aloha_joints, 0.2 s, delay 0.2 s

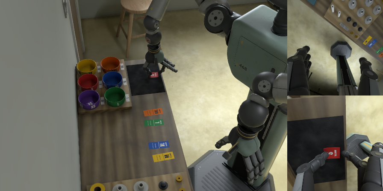R joints 41 115 -95 124 -39 -7 -53, 143 -531 841, -5 4 -100, -84 54 6, 33, tips 0 -26 144, 23 98 133, 0 25 146, -23 103 129. L joints 144 35 -122 118 -72 39 -104, 448 186 1183, 0 0 -100, 0 -100 0, 126, tips 0 76 145, 23 -74 147, 0 -74 147, -23 -74 147. Torso joints 777. Base. Camera 1073 473 2172, -43 -51 -74, -76 65 0
[2.516, 0.617, -2.138, 2.056, -1.263, 0.674, -1.816, 1.00, 0.000, 0.076, 0.145, 0.023, -0.074, 0.147, 0.000, -0.074, 0.147, -0.023, -0.074, 0.147, 0.709, 2.000, -1.659, 2.161, -0.685, -0.114, -0.931, 0.27, 0.000, -0.026, 0.144, 0.023, 0.098, 0.133, 0.000, 0.025, 0.146, -0.023, 0.103, 0.129, 0.777, 0.000, 0.000, 0.000]

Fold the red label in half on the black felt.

[2.516, 0.618, -2.138, 2.056, -1.263, 0.673, -1.816, 1.00, 0.000, 0.076, 0.145, 0.023, -0.074, 0.147, 0.000, -0.074, 0.147, -0.023, -0.074, 0.147, 0.747, 2.019, -1.658, 2.171, -0.729, -0.099, -0.933, 0.27, 0.000, -0.026, 0.144, 0.023, 0.103, 0.129, 0.000, 0.025, 0.146, -0.023, 0.103, 0.130, 0.777, 0.000, 0.000, 0.000]
